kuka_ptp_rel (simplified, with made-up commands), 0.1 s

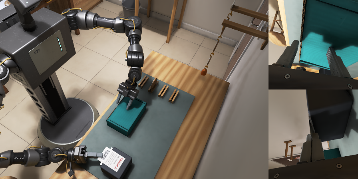R joints 57 55 -103 101 41 -9 -26, 633 -255 87, 87 50 0, 1 0 -100, 0. L joints 93 23 -99 87 -56 19 71, 565 54 92, -7 -50 -86, 100 0 -8, 60. Torso joints 672. Base. Camera 926 -484 1090, -29 53 -80, 86 51 3

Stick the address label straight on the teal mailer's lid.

R: PTP_REL {A1 1.15, A2 1.09, A3 0.22, A4 2.13, A5 -1.06, A6 -1.15, A7 0.15}
R: GRIP(0.0)
L: PTP_REL {A1 1.71, A2 0.41, A3 -0.94, A4 -0.32, A5 0.40, A6 1.26, A7 -0.24}
L: GRIP(19.4)
SET_torso({t1 -1.1})
